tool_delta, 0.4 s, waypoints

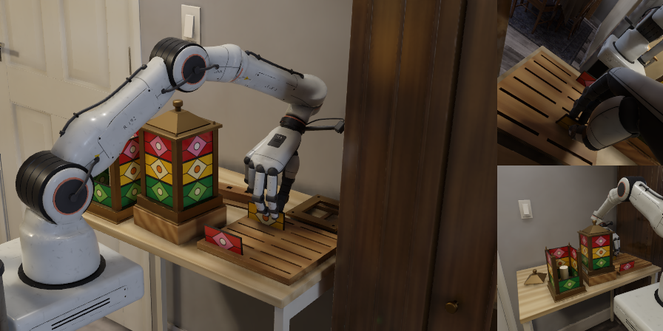R 75 784 1652, -4 100 -5, -62 -7 -78, 10, tips 21 51 177, 34 82 178, 9 82 178, -14 57 93, -30 55 84. Base. Camera 850, 1 38 93, 100 -1 0

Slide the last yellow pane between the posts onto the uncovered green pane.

R500500500500500500490t500509499i500493500m500494500r500500500l500500500 B500500500
